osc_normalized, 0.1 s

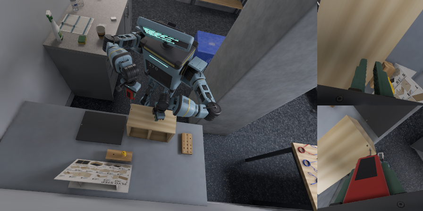R 458 23 1230, 0 -1 -100, 9 -100 1, 42. L 435 233 1096, 15 0 -99, 70 71 10, 14. Base. Camera 859 378 2058, -47 -17 -87, -58 80 15

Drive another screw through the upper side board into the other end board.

[0.007, 0.020, -0.041, 0.000, 0.000, 0.000, 0.42, 0.000, 0.000, 0.000, 0.000, 0.000, 0.000, 0.75, 0.000, 0.000, 0.000]
